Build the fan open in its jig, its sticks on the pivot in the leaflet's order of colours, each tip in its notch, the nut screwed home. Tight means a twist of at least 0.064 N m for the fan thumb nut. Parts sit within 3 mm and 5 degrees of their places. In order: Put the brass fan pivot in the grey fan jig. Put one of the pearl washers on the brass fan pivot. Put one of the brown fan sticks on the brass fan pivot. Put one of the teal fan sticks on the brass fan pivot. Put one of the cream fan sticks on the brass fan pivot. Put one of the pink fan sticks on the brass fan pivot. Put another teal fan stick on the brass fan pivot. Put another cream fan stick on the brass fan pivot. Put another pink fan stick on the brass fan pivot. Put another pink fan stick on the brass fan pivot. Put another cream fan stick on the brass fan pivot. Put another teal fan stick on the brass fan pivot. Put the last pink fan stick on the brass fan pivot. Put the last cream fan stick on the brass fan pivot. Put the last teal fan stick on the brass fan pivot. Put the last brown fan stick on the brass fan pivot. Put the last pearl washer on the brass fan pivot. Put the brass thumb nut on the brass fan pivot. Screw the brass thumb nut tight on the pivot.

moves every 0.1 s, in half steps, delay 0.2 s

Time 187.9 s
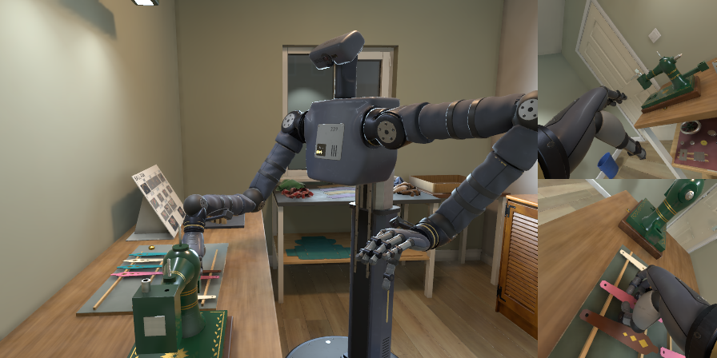C509 R447608483500600502505502400007t517529607i518560608m507544571r490540563l478540557e484570573 L555576421440570460558572539096t515512623i521394624m504394625r487393622l472396602e632495419

R500456578500498500500
R499478598
R498494609
R497502612502498499500
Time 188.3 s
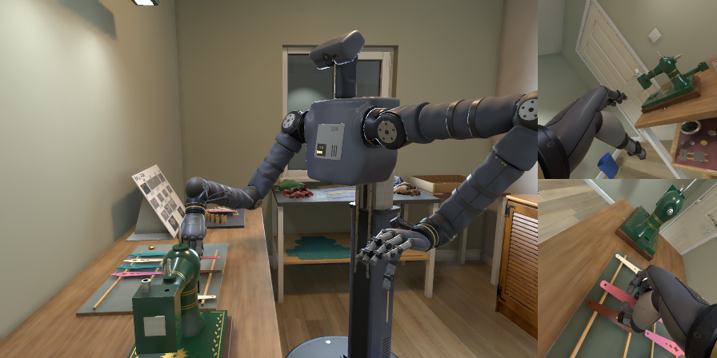C509 R447597490500600501505501400007t517529607i518560608m507544571r490540563l478540557e482570581 L556576420440570460558572539096t515512623i521394624m504394625r487393622l472396602e632495419

R499502611e522496591
R498502609500498500500e526492590
R497502612500498500500e526484593
R497502612502498499500e526478590
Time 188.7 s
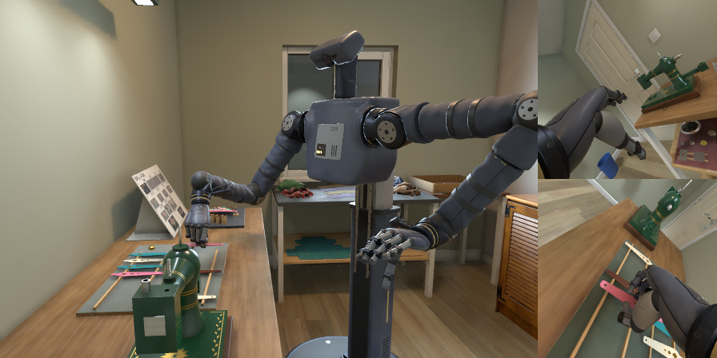C509 R447595513499600501506501400007t517529607i518560608m507544571r490540563l478540557e485570601 L555576421440570460558572538096t515512623i521394624m504394625r487393622l472396602e632495419

R499502611502498499500e530472585
R498502609e533468582
R498500609502498499500e536466577
R496500610e538466570
